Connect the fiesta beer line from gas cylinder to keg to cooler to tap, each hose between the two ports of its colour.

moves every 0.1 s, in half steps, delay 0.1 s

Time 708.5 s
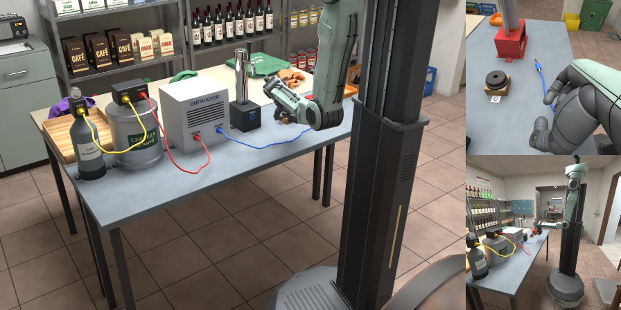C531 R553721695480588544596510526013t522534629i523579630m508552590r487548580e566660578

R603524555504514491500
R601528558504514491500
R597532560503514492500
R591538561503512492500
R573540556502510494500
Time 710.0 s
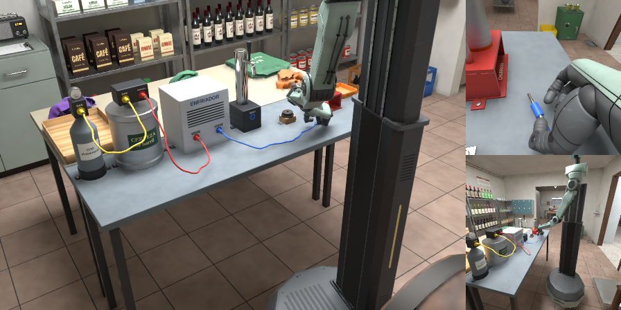C531 R586739720496587549600500508017t522531629i523582631m508552590r487548580e565649612

R499526502
R500520500
hold
hold
R500502500
hold
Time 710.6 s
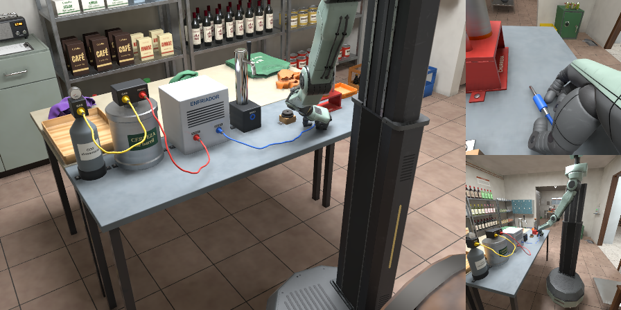C531 R585743721496587549600500508017t523531629i523582630m508552590r487548580e565647616

Rt500502500i500498500
Rt499505500i500495500
hold
Ri500495500
Ri501495500
Rt500501500i501495500
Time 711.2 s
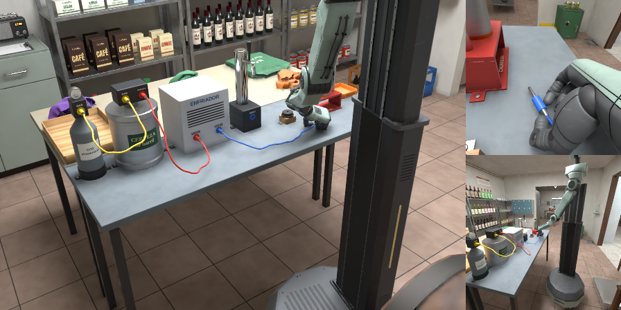C531 R585743721496587549600500508009t523536629i523576631m508552590r487548580e565647616

Rt500502500i501495500
Rt500498500i500499500
Rt500503499i500496498m500500498r500500498
Rt500508496i501492495m500499496r500500496
Rt501512495i502489494
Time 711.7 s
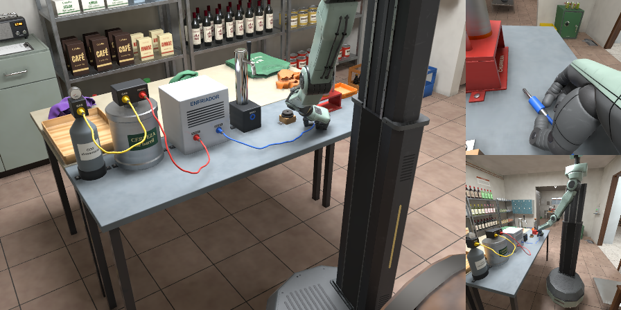C531 R585743720496587548600500508004t523538627i524571629m508552588r487548578e565647616

Rt500508497i501493496m500500496r500500496
Rt500503500i501496500m500500496r500500497
Rt499501501i500498500m500500496r500500497
Ri501497500m500500496r500500497
Rt500503500i501496499m500500496r500501497
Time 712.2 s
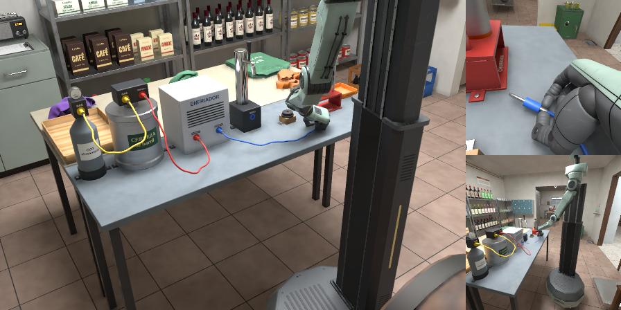C531 R585743721496587548600500508000t523542627i525568629m508552582r487548573e565647616

Ri501495499m500500496r500501497
Rt500504499m500501497r500501497
R500498500t500505499i500495498m500501498r500501497
R500488500i501494497m500501498
R499478494m500502498r500502499
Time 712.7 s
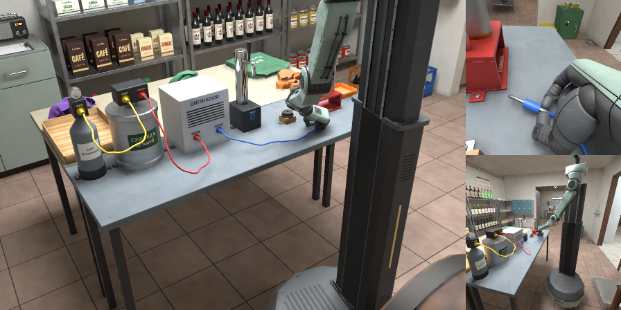C531 R585742721496587549600500508000t523543627i525567631m508553577r487550568e565647615

R491472484502498501500t500506498i501493497
R483470472503494502500t500507497i501492496
R474470463506490506500t501509496i502490495
R462476453507486507500t501511495i502489494
R452480446509482508500t501512495i502488494
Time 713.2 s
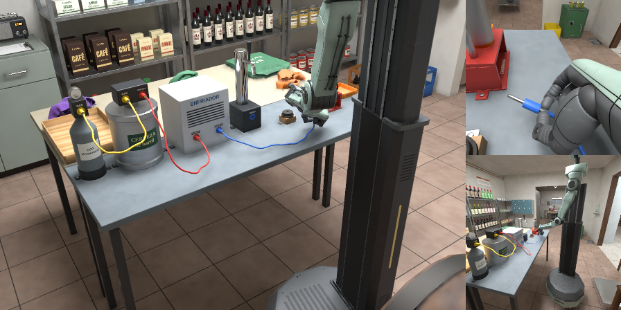C531 R579734712490585551599503514000t522543628i525566630m508554575r487552568e566656596

R437484443508478513500t501513494i502488493
R423490446509472516500
R413498454507470514500i503487493
R408502462507470514500
R404506471504470515500
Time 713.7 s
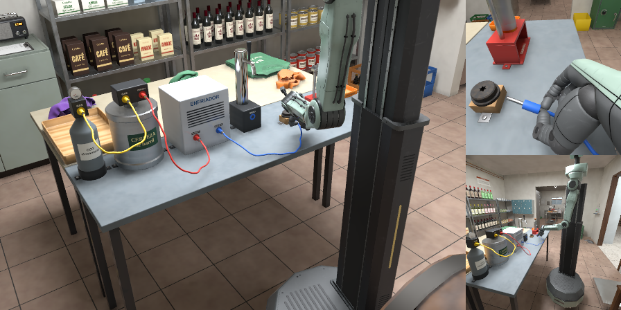C531 R556732699467579551591513539000t522544628i525565631m508554575r487552568e568660575

R402512477502470516500
R401514486502472516500
R404516493502474516500
R419516506499478512500
R439516515500484507500
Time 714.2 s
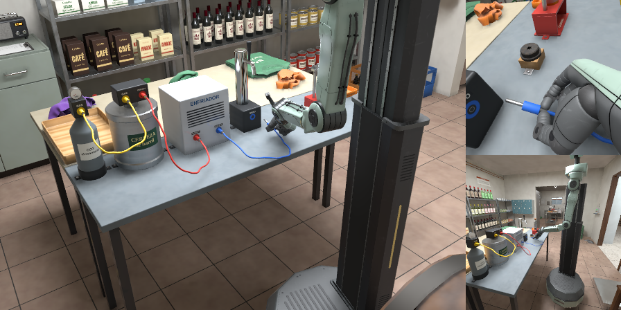C531 R530735696446573542577523559000t522544628i525565631m508554575r487552568e567660575

R468510512
R489504505
Rt502512495i502488493r500500499
Rt501508497i501492496
R500498500t501506498i501494497
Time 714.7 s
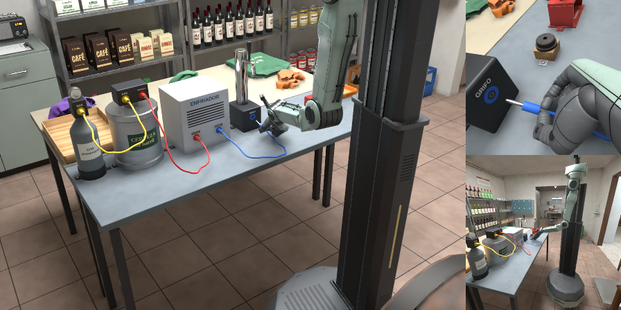C531 R525736697444572540575524562000t522543628i525565631m508554575r487552567e565660578

R492494512
R484490523
R484492523
R489496517
R493502510
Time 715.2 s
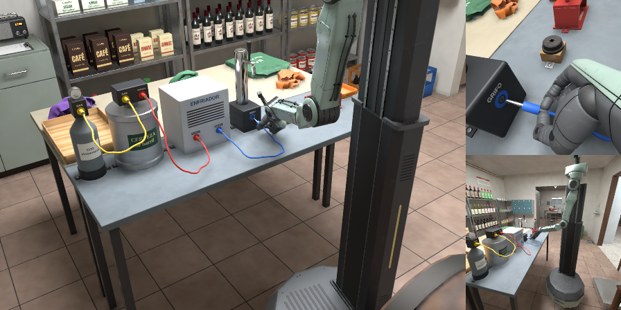C531 R523735702444572540575524562000t521543628i525566631m508554575r487552567e563659582

R497508508
R497506508
R496500507498500499500
R496488502491502496500
R497480493486504493500
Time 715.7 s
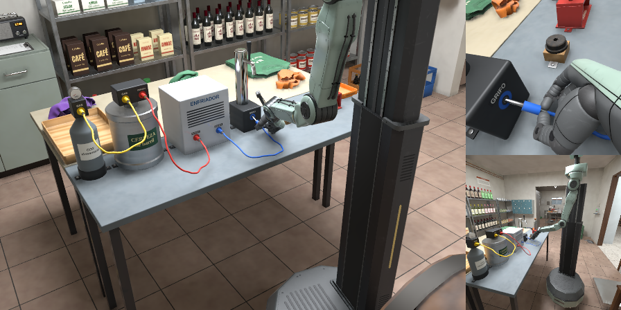C531 R522735703445574539575525561000t521543628i525566631m508554575r487552567e562658585

R495474489482504488500t502508497i502492496
R495470489480504487500t502509496i502491495
R494470491479504488500t502511495i502490494
R492476494481504489500t502512495i502488493
R494484498t502513494i503487492
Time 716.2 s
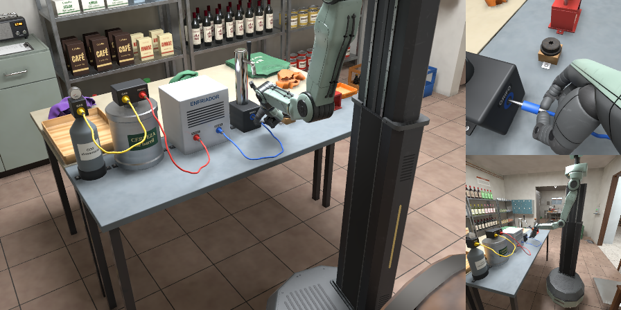C531 R521728700455585527581527553000t522544629i525566632m508554575r487552567e559657589

R497492501497500498500t502514493i503486491
hold
hold
Rt503511495i502487492
Rt503510496i502488493
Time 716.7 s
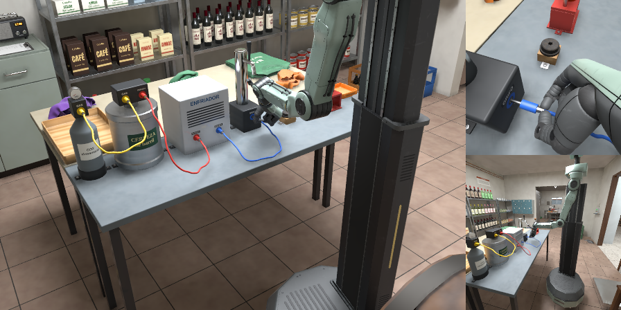C531 R521727700456586525581526552000t520545628i525566632m508554575r487552567e559657590

R498500503t503506497i502491495
R493498510t503508496i502490494
R488498518t503510496i502488493
R483496522t504511495i503487492
R481496521t504513494i503486491
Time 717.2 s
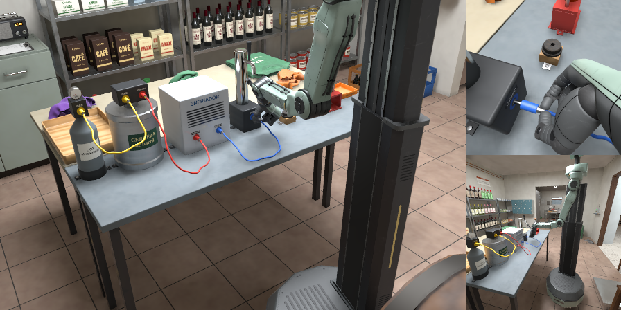C531 R519727702456586525581527552000t519545627i525566631m508554575r487552567e557656592

R482494524t505514494i504485491
R478492529t505514494i503485491
R475494534i503485491
R475496534
hold
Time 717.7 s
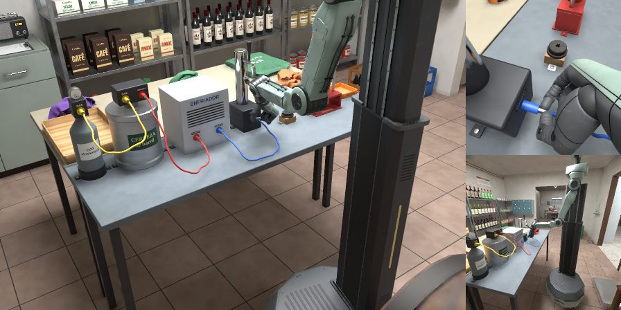C531 R518728705456586525582527551000t518545627i525566631m508554575r487552567e555655596

R483494518
R488496514
R493498507
R499498502
R501500498
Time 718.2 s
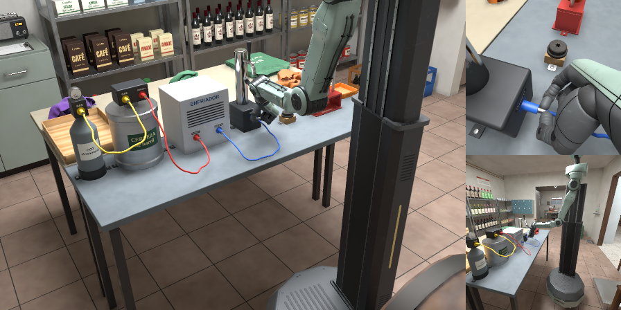C531 R518728705456586525581527552000t518545628i526566631m508554575r487552567e556655595

R501500498
hold
hold
Rt505512494i502487492m500499501r500500501
Rt504501498i500498496m500499506r500498505
Rt503488502i498514499m500499506r500497509
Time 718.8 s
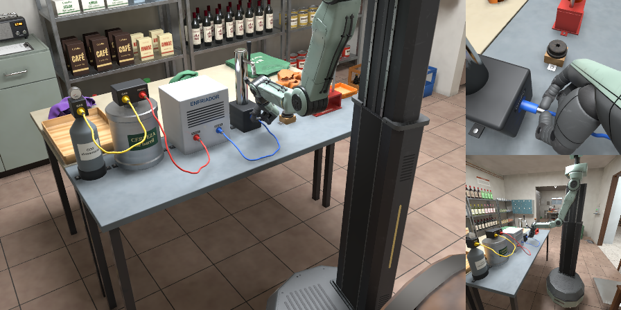C531 R518727705456586525581526552000t519545628i525566631m508554576r487552567e556655594

Rt504484501i498520499m500499508r500499509
Rt502481503i497521501m500500504r500499507
Rt501489501i499510500m500500507r500499505
Rt500496499m500500506
Rt500500499i500499500
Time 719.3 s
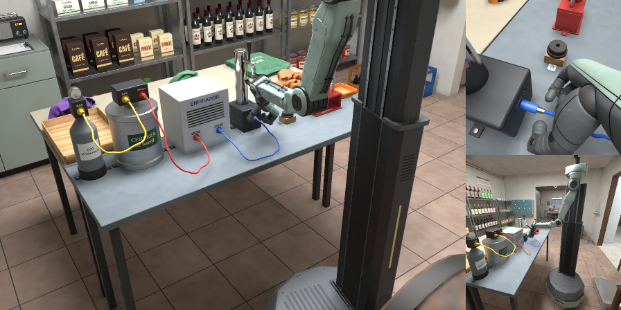C531 R518728705456586525581527552025t523526630i522587630m508553586r487548579e556655594

hold
hold
R504492498
R513474492
R524458482
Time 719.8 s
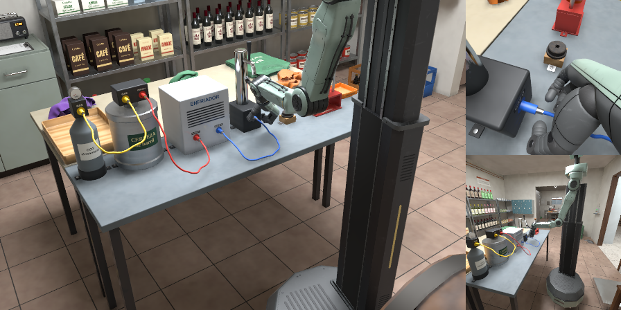C531 R518726704456586525581527552024t522526629i522586630m508553590r487548580e557655594

R535446470
R538438458
R537430448
R536422442
R534416439
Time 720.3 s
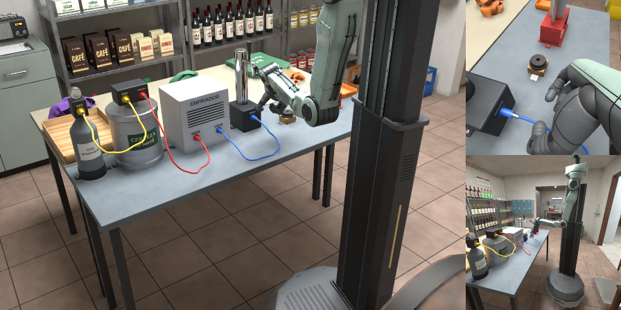C531 R529707692456586526581526552024t522526629i522586630m508553590r487548580e565659579

R530420438
R517450456
R504482476
R498498492
hold
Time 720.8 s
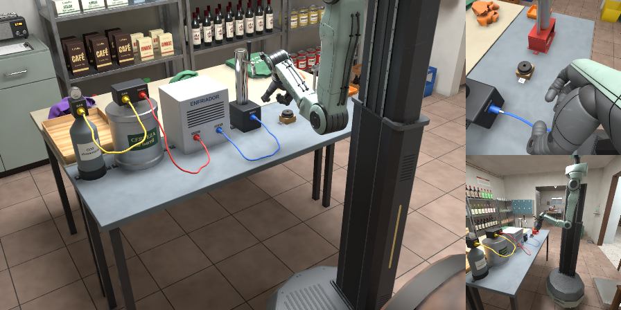C531 R533695682456586526581526552024t522526629i522586630m508553590r487548580e568660571

hold
hold
R501500498
hold
hold
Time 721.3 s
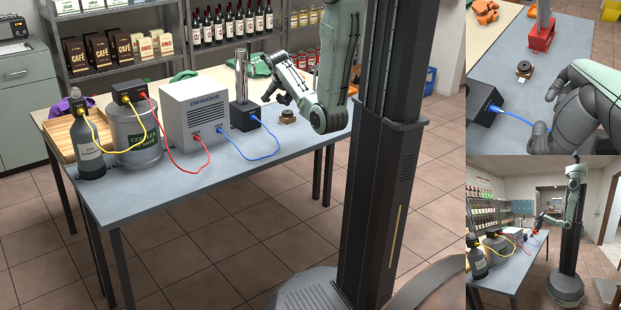C531 R533695682456586525581527552024t522526629i522586630m508553590r487548580e568660571

hold
hold
hold
hold
hold
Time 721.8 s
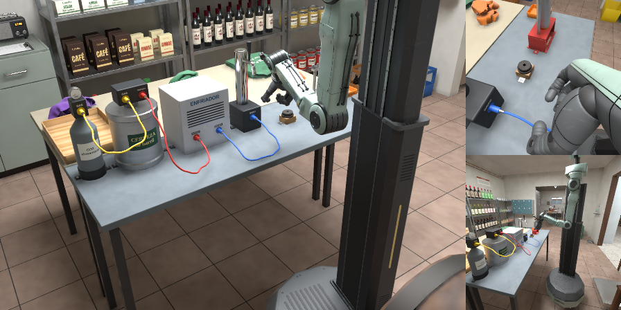C531 R533695682456586525581527552024t522526629i522586630m508553590r487548580e568660571

hold
hold
hold
hold
hold
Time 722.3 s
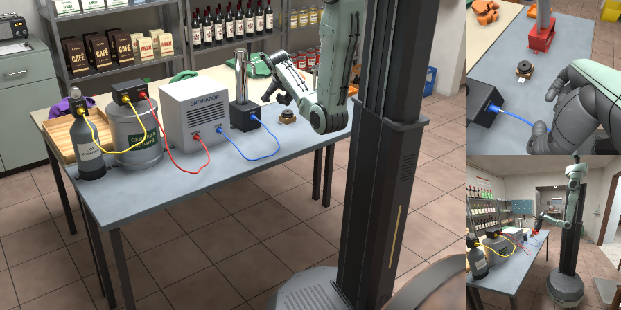C531 R533695682456586525581527552024t522526629i522586630m508553590r487548580e568660571

done
